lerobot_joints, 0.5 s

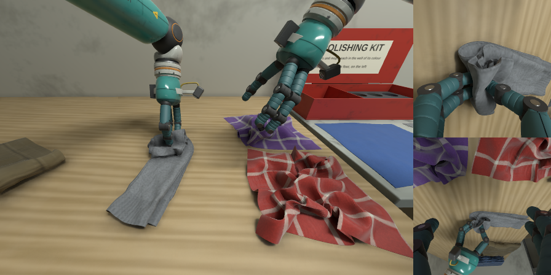R joints 61 49 -39 96 90 -82 -130, 483 -100 945, 0 50 -86, -100 -1 0, 125, tips 0 -72 145, 12 70 147, -12 70 146. L joints 98 22 -110 45 -49 84 -147, 503 90 848, -39 1 -92, -92 -1 39, 9, tips 0 12 142, 12 -14 144, -12 -14 144. Torso joints 480. Base. Head 0 33. Camera 197 0 1055, 84 0 -54, 0 -100 0
{"right_j1.pos": 61.4, "right_j2.pos": 48.6, "right_j3.pos": -39.4, "right_j4.pos": 96.0, "right_j5.pos": 90.0, "right_j6.pos": -82.2, "right_j7.pos": -129.6, "right_grip.pos": 99, "right_thumb_x.pos": 0.0, "right_thumb_y.pos": -71.9, "right_thumb_z.pos": 145.2, "right_index_x.pos": 11.5, "right_index_y.pos": 70.4, "right_index_z.pos": 146.6, "right_middle_x.pos": -11.5, "right_middle_y.pos": 70.4, "right_middle_z.pos": 146.3, "left_j1.pos": 97.7, "left_j2.pos": 22.5, "left_j3.pos": -109.8, "left_j4.pos": 44.7, "left_j5.pos": -49.1, "left_j6.pos": 84.3, "left_j7.pos": -147.4, "left_grip.pos": 7, "left_thumb_x.pos": 0.0, "left_thumb_y.pos": 11.9, "left_thumb_z.pos": 141.6, "left_index_x.pos": 11.5, "left_index_y.pos": -14.0, "left_index_z.pos": 144.0, "left_middle_x.pos": -11.5, "left_middle_y.pos": -13.9, "left_middle_z.pos": 143.8, "t1.pos": 480.1, "forward.pos": 0.0, "left.pos": 0.0, "turn_left.pos": 0.0, "pan.pos": 0.0, "tilt.pos": 33.0}

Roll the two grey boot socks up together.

{"right_j1.pos": 61.4, "right_j2.pos": 48.6, "right_j3.pos": -39.4, "right_j4.pos": 96.1, "right_j5.pos": 90.0, "right_j6.pos": -82.2, "right_j7.pos": -129.6, "right_grip.pos": 100, "right_thumb_x.pos": 0.0, "right_thumb_y.pos": -72.3, "right_thumb_z.pos": 145.1, "right_index_x.pos": 11.5, "right_index_y.pos": 70.1, "right_index_z.pos": 146.7, "right_middle_x.pos": -11.5, "right_middle_y.pos": 70.7, "right_middle_z.pos": 146.2, "left_j1.pos": 97.5, "left_j2.pos": 22.3, "left_j3.pos": -109.7, "left_j4.pos": 44.5, "left_j5.pos": -49.0, "left_j6.pos": 84.9, "left_j7.pos": -147.8, "left_grip.pos": 11, "left_thumb_x.pos": 0.0, "left_thumb_y.pos": 14.6, "left_thumb_z.pos": 144.5, "left_index_x.pos": 11.5, "left_index_y.pos": -14.8, "left_index_z.pos": 146.0, "left_middle_x.pos": -11.5, "left_middle_y.pos": -15.0, "left_middle_z.pos": 146.4, "t1.pos": 480.0, "forward.pos": 0.0, "left.pos": 0.0, "turn_left.pos": 0.0, "pan.pos": 0.0, "tilt.pos": 33.0}
